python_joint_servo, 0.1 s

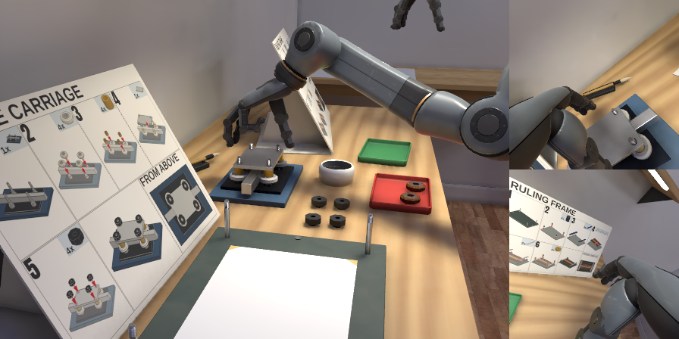R joints 38 53 -33 133 40 -98 62, 529 -144 293, 0 0 -100, 100 0 0, 96, tips 17 -13 122, 29 106 123, 6 107 125, -18 107 121. L joints 11 19 0 99 -2 -79 34, 587 382 93, -1 1 -100, -87 -49 0, 96, tips 17 13 122, 29 -103 124, 6 -107 125, -13 -39 70. Torso joints 702. Camera -95 1139 395, 64 -69 -34, -74 -68 0
right.servo_j([0.668, 0.925, -0.568, 2.314, 0.704, -1.710, 1.078])
right.gripper.move(0.096)
right.move_thumb(0.017, -0.013, 0.122)
right.move_index(0.029, 0.106, 0.123)
right.move_middle(0.006, 0.107, 0.125)
right.move_ring(-0.018, 0.107, 0.121)
left.servo_j([0.195, 0.330, -0.003, 1.723, -0.028, -1.372, 0.598])
left.gripper.move(0.096)
left.move_thumb(0.017, 0.013, 0.122)
left.move_index(0.029, -0.103, 0.124)
left.move_middle(0.006, -0.107, 0.125)
left.move_ring(-0.013, -0.039, 0.070)
torso.move(0.702)

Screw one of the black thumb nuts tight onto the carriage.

right.servo_j([0.668, 0.925, -0.568, 2.317, 0.703, -1.713, 1.079])
left.servo_j([0.151, 0.356, 0.013, 1.787, 0.052, -1.362, 0.503])
left.gripper.move(0.090)
left.move_thumb(0.017, 0.005, 0.124)
left.move_index(0.028, -0.096, 0.124)
left.move_middle(0.006, -0.099, 0.125)
left.move_ring(-0.013, -0.041, 0.067)
